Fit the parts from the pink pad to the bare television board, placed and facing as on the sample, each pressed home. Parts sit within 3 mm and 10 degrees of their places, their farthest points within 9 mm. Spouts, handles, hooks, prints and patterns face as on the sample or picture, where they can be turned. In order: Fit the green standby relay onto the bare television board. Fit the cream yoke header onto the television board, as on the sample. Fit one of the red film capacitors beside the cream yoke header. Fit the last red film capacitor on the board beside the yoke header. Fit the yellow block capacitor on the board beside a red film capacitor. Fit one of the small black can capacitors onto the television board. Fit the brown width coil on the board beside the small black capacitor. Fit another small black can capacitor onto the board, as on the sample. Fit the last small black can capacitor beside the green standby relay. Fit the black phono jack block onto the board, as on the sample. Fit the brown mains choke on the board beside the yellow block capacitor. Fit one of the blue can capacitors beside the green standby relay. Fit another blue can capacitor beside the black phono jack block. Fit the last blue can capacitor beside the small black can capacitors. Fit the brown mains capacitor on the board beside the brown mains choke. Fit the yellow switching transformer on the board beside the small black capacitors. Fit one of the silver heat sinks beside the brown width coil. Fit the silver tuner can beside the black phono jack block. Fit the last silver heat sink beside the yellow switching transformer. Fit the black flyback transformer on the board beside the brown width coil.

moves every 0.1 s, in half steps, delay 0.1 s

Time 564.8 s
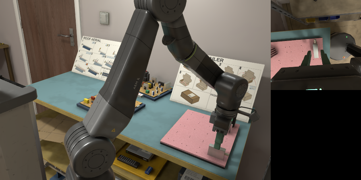C524 R580623412500600500446500416033e514501395

hold
R497508499
R497520499
R497530499
R500534500499500498500
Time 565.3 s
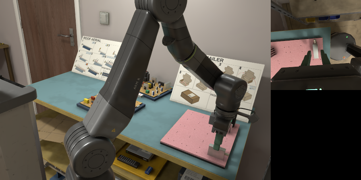C524 R580625412500600500446500416033e515502396

R500526500
R498514501
hold
hold
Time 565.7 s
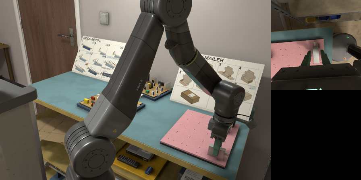C524 R580631412500600500446500416033e519504398

R499498498500500500493
hold
hold
hold
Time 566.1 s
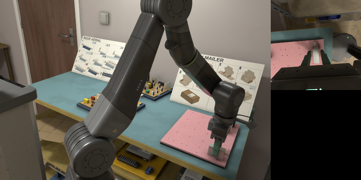C524 R580631412500600500446500416033e519504398

hold
R497500499500500500493
hold
R497498499500500500493
